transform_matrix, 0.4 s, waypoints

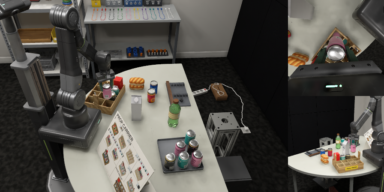R 165 254 209, 0 0 -100, -77 -64 0, 57. Base. Camera 649 -879 1184, -15 74 -65, 98 22 2
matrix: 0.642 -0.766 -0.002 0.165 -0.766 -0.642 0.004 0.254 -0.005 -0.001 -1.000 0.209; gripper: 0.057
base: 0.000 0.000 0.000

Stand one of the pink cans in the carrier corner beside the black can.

matrix: 0.649 -0.761 -0.002 0.164 -0.761 -0.649 0.003 0.254 -0.004 -0.001 -1.000 0.146; gripper: 0.047
